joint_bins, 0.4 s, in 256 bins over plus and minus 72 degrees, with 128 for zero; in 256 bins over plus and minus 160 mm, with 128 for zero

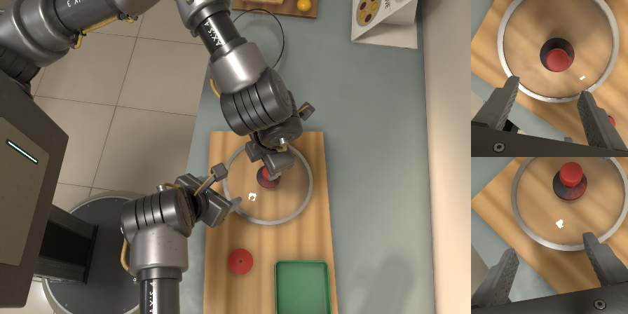R joints 99 6 -94 114 -64 -21 -42, 474 81 131, 34 44 -83, 84 -53 6, 72. L joints 118 12 -122 88 -68 30 -167, 564 147 163, -3 4 -100, 49 -87 -4, 65. Torso joints 679. Base. Camera 530 -146 909, -4 37 -93, 100 7 -1

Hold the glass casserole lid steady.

126 120 122 124 121 115 155 167 126 126 127 124 129 128 125 151 126 128 128 128
